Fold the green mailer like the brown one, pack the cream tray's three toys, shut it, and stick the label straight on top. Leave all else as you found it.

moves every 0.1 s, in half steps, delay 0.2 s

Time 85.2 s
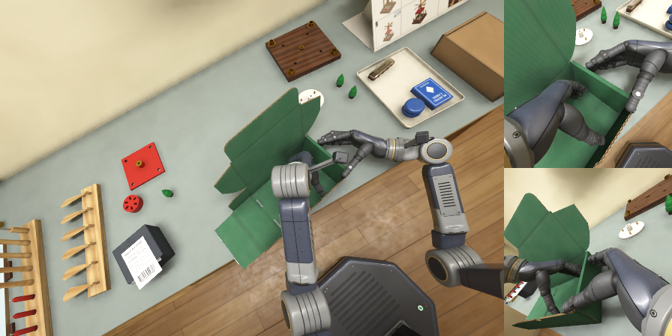C567 R527656314412522457456497590096t533487622i521604625m504606625r487607622l472604602e597680243 L513662302536592483519474405096t516508624i522395624m504394625r486394622l472395602e500650220

L505514493493504495500i501506502r499505501
Rt463492494 Lt499504498i500505501r499504501
Li499504501r500504501
Rt464492494
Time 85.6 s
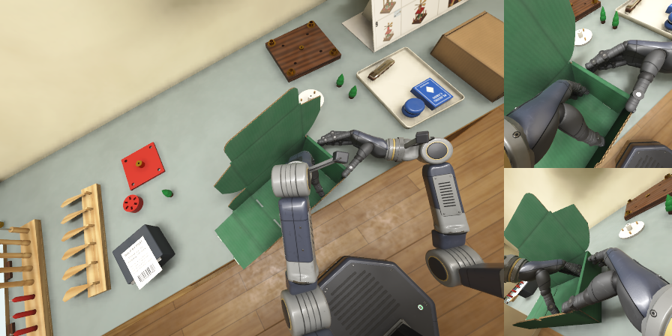C567 R527656314412522457456497590096t533487622i521604625m504606625r487607622l472604602e597680243 L513662302536592482518474405096t515510623i523402626m504394625r486394622l471395602e500650221

Rt463492494 Lt500501500r501504501
Rt462492493 Lt501500500r501503501
Rt461492493 Lt501499500
L505514493t501498501i499499500r501503501
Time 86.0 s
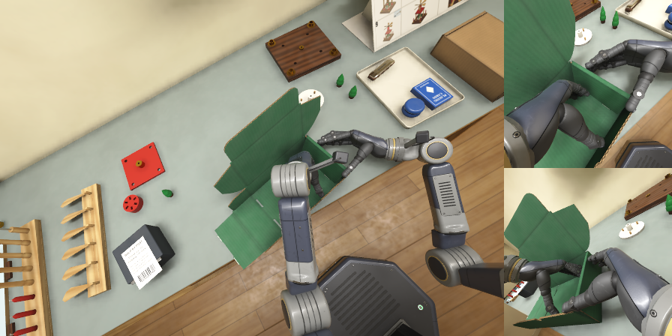C567 R527656313412522457456497590096t532487622i521604625m504606625r487607622l472604602e597680243 L513662302536591482519474405096t515510623i521405627m504394625r486394622l471395602e500650221

Rt461493492
R500500500500500500500 L500500500500500500500t500500501r501504501
Lt500501500i500497499r501504501
Rt466494492 Lt500503500i500496499
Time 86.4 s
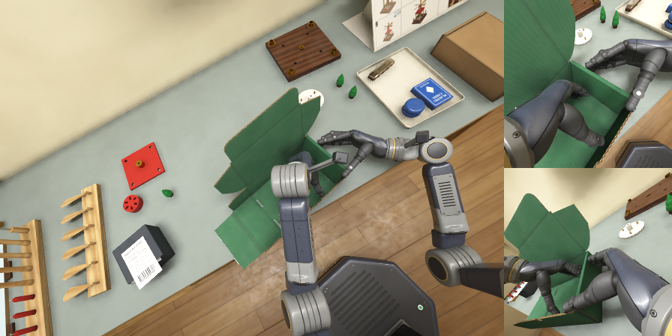C567 R527655313412521457455499590096t530487623i521604625m504606625r487607622l472604602e597680243 L513662302536592482519474405094t515508623i520405627m504394625r487393622l471395602e500650220

Rt470499494 Li501496499
Rt471501495 Lt500502499r500499500
Rt473503496 Lr500498500
Rt474504497 Lt500501500
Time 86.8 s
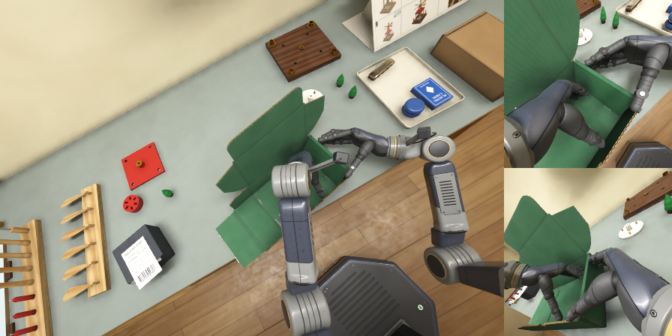C567 R527653314412520457456501590096t521480620i521604625m504606625r487607622l472604602e596680244 L513662302536592482519474405096t515511623i520402626m504394625r488397622l471395602e500650220

Rt475505498i500502499 Lr500498499
Rt475506499
Rt476507499i500502499
Rt477508500i500503499
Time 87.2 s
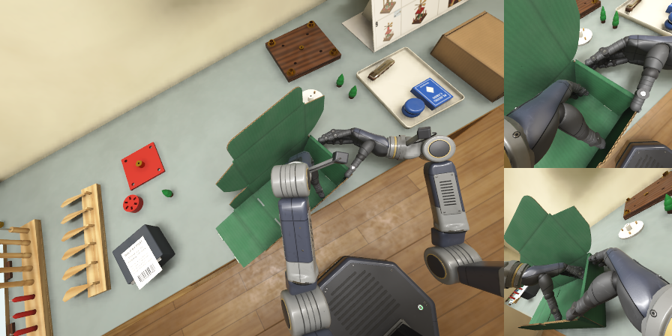C567 R527654314412520457456501590096t522481621i521604625m504606625r487607622l472604602e596680244 L513662302536591482519474405096t515513623i521402626m504394625r488394622l471395602e500650220

Rt485512503i500496500m500495500r500495500l500497502 L502504500
Rt490511503 L504512503
R496510497t491510503i500495501m500495500r500495500l500497502 L504520503r499499500
R496492497t490509503m500496500r500496500l500497502 L504522501
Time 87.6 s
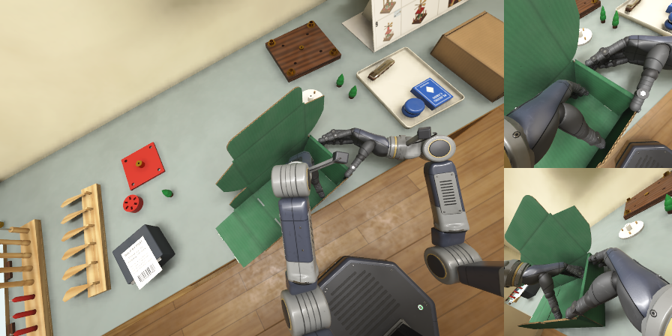C567 R527654314412521457456500590096t524483622i521602625m504603625r488603622l472602604e596680244 L513662302536592483519475405096t515512623i521402626m504394625r488395621l471395602e500650220

R496474497t491510502i500498500 L504522499
R496460499i500501499 Lr499496500
R501456506504498501500t498506501i500507498 Lr498495500
R522474528504494499500t500516503i500499500m500495500 Lr498494499
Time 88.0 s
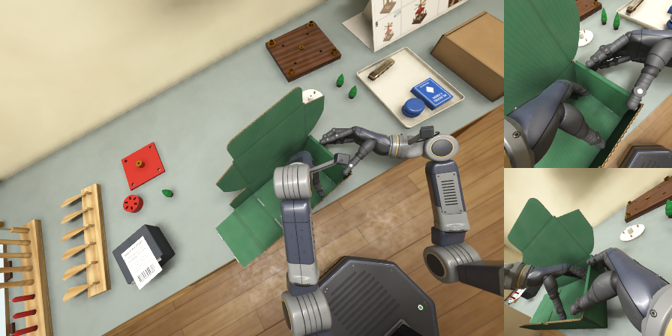C567 R527649314412521457456498590090t516492624i521595627m504599625r488599622l472599605e595679246 L513663303535593485520477405096t515512623i521402626m504394625r489397622l471395602e500651220

R539492551505490497500t500531503i500490501m500491500 Lr498492499
R545502562505488495500t500497499i500503499m500501500 Lr497492499
R533506560505488495500 Lr497491498
R497508546505486495500 Lr497490498
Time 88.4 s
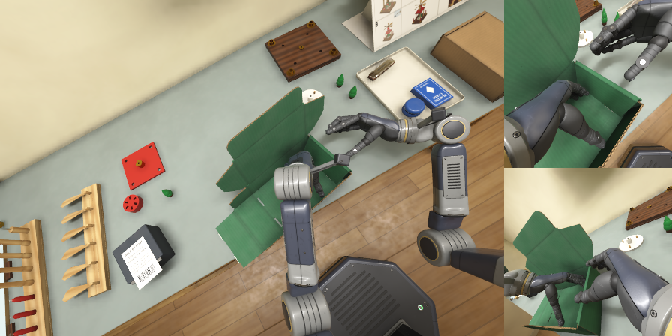C567 R534646323416525452450497586061t515514627i520587629m504593625r488599622l472599605e592675258 L513663303535593486520478405096t515512623i521402626m504394625r489397623l471395602e500652220

R461508530505486495500 Lr497489497
R446508522505488495500
R449508516505490495500 Li501500500r497488497
R472506508t500509501i500503499m500497500l500501499 Lr496487496
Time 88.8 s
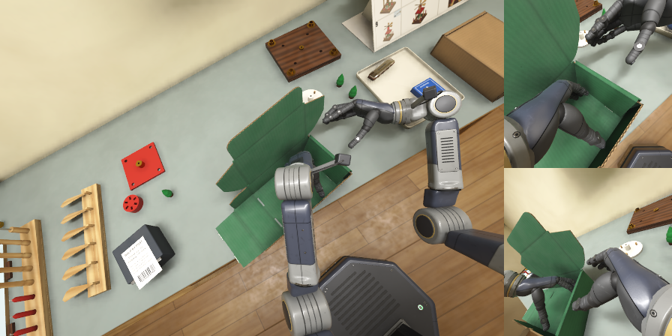C567 R530647330422529445442496581086t515496625i520595627m504599625r488599622l472599605e590670267 L513663303534593486520478405096t515512623i520401626m504394625r488397623l471395602e500652220

R492502501500500498500t500499500i501508498m501500500
Rt500498499i501504498m500501500l501500500 Lr496486496
Rl500500501 Li501501500r496486495
Rt500499500m499500500 Lr496485495
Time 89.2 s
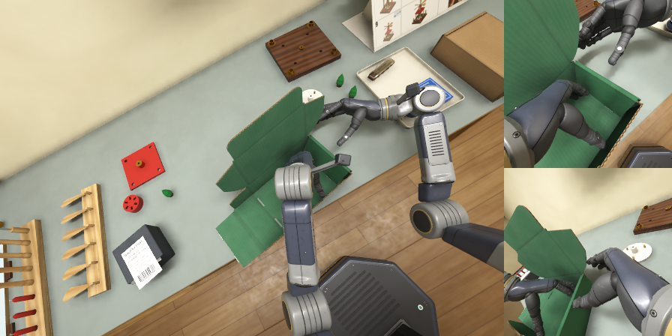C567 R525648331424532443439496579087t515497625i521600626m504598625r488599622l472600604e588667271 L514663303534593486520478405096t515512623i521401626m504394625r488396622l471395602e500652220

Rt500499500i500499500
R502500502 Li501501501r496486496
R502500500
Lr496495498
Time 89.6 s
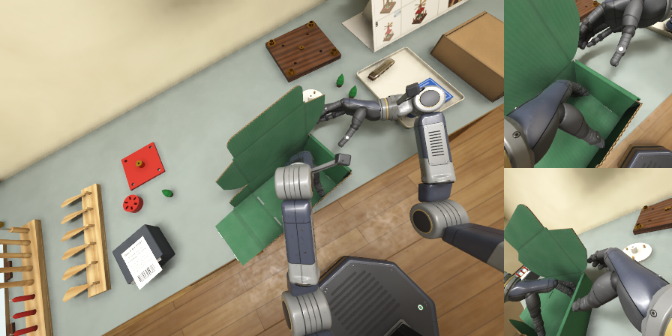C567 R525648332424532443439496579088t515495624i521598626m503598625r488599622l472598606e588667271 L514663303535593485520478405096t515511623i521403626m504394625r487387619l471395602e500652220

Rm501500500 Lt500502499i500498499r496496498
Li500496498r496497499
Lt501503499i500495498r497499500
Rt500502500i500499500m500498500r500499500l500498501 Lr497501501
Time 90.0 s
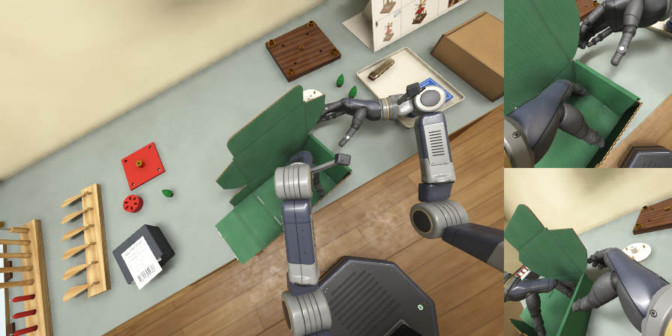C567 R525648331424532443439496579088t515495624i521598626m504598625r488599622l472597606e588667271 L514663303535593485519478404096t515511623i521403627m504394625r487386619l471395602e500652220

R492510497503490496500t500510500i500491500m500490500r500490500l500495502 Lr497502501
R481524493506478491500t500512500i500489500m500489500r500488500 Lt501503499i501499500r497503501
R475532490508472487500t500506501i500498500m500499500r500495500 Li501500500r497504502
R474534488510472485500t500515501i500495501m499500500 Lt501503499i501501500r497505502
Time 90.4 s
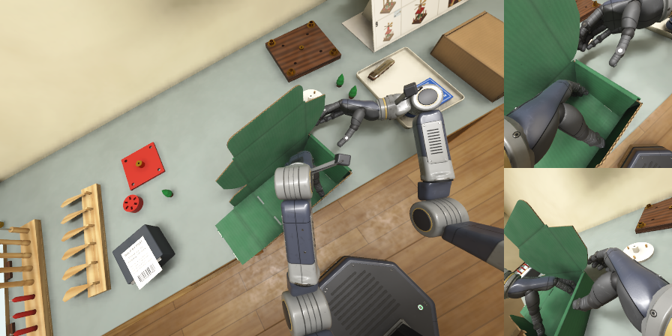C567 R524650331428534440435496576077t515501625i521593626m504592625r488593622l472594607e588667272 L514663303535593486519478404096t515511623i521400625m504394625r487387620l471395602e500652220

R478528488510474487500t502531497i499485500m500492499r500501500l500499501 Lr497506502
R479522491508476489500t503540491i499477498m500486498r500497500l500497501 Li500501500r497507502
R481518493507478491500t500489499i500498499m500497500r500496500l500495501 Li500502501r497507503
R483514493507480491500i500505499m500504501r500498500l500499500 Lt501501499i500502501r497508503
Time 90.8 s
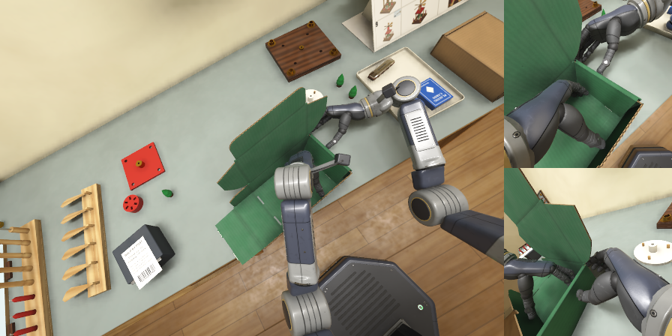C567 R519657329447546428419499559035t516532623i521582626m504583624r488589622l472591609e586660280 L513663303534593486519478404096t515513622i521402625m504394625r487388620l471395602e500652220

R483512489505484493500t499467502i500508500l500502499 L505510493t501500499i501503501r497509503
R491504494t499486500i500505500l500503499 L507498493t501499500
R497500495502498498500t500497500 L514490498r498510503
R499498496t500503500i500499500l499503499 L521490505t499498501r499508503
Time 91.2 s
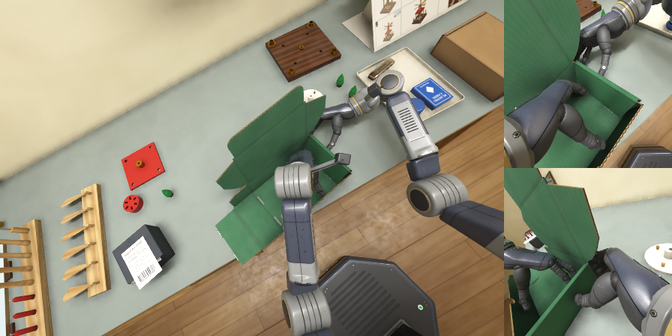C567 R516660328458550425413501550068t515504624i521588625m504586625r488587622l474586610e584655283 L514663303535592484519477405096t516513622i521405627m504394625r486391621l471395602e500651220

R497496495i500498500 L524492512t499499501r501502501l501501501
R495498493t501504500 L524496516r502496499
R493500493l499503499 L522498516r502495498l501500500
R489500490t503507501 L524498514i503495499
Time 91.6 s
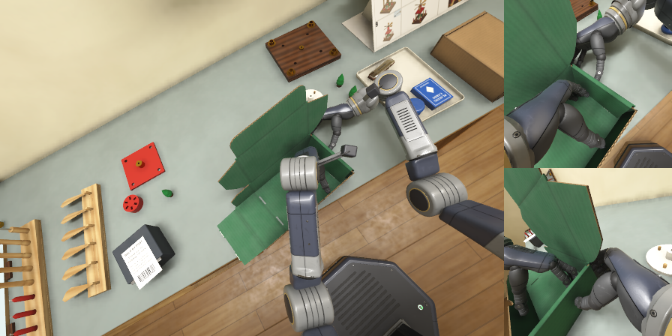C567 R516660327458551425413501549069t513503624i521587625m504587625r488587622l473585610e584655283 L518661305536592482519474405096t515512623i519408627m504394625r486398623l472396602e501649222

R488502488t504509501 L526500512i503493499
R488504486t506511501 L524500512i504491499
Rt507512501l500503499 Li505490499
R491504491t508514501 L508498501i508490499
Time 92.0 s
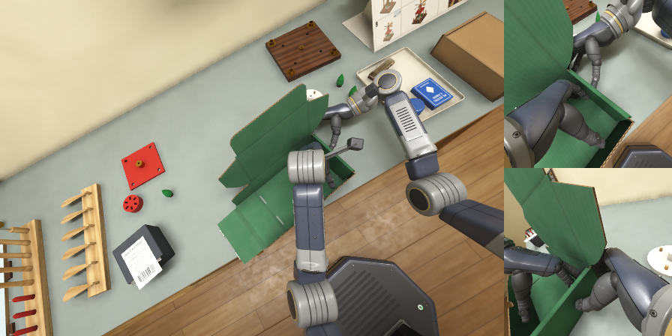C567 R516659327459551425413501549071t511500624i521587625m504587625r488587622l473585610e584655283 L521661308536592482520473406094t515512623i516412627m504394625r487394622l472396602e503647225

R497504495t508515501 L495498491i509489499
R502502498t509516501l499503499 L486498484i507489499
R502500498t508515500 L488498486i508491499
L495498491i507494499
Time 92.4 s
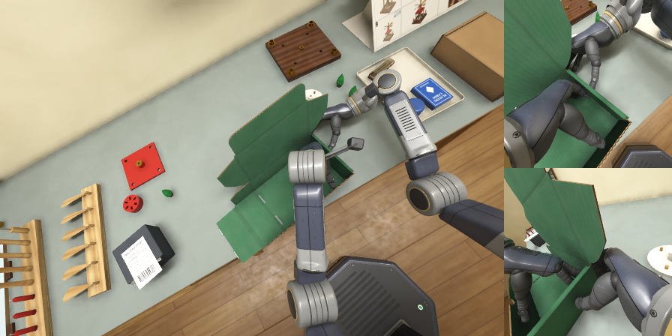C567 R516660327459551424412501548066t514506624i521587625m504587625r488587622l474585610e584655284 L520661307536591482520473406096t515511623i520406627m504394625r487394622l472396602e503647224

Rl499505499 Lt500503499i506494498
Ri500498500 Li504495499
Rt504508500l499503499 Lt499504498i503496499
Ri500497500l499502499 Lt499504499
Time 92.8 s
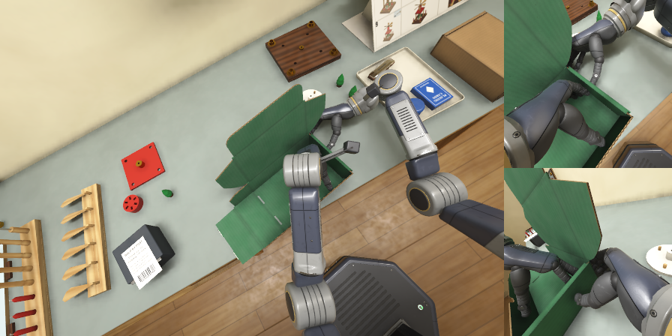C567 R517660327459551425413501549063t517509624i521588625m504587625r488587622l473586610e584655283 L519661306536591482520473406096t515510624i523403626m504394625r487394622l472396602e502648224

Rt503507500l499502499 Lt499505499i502495499
Rt503507500l499503499 Li502496499
Rt502506500l500503499 Li501495499
R498496500498502502500t502505500i500499501m500501500r500501500l499505499 L502500498i501493498
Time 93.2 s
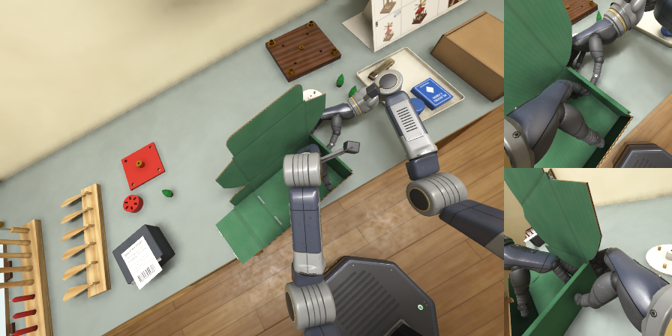C567 R517660327458551425413501549063t517509624i521587625m504587625r488587622l473585610e584655283 L519661306536591482519473406096t514511623i523404627m504394625r487394622l472396602e502648224

R503488509495506503500t502504500 L500502502t501504498i501494498
R508478515493512507500l499504499 L497506506t501505498i501493498
R511474510488518512500t501502500i500501500 L497506506t501504499i500495499
R510476502483522516500t500499500i500501499 L495506503t501502500i500498500
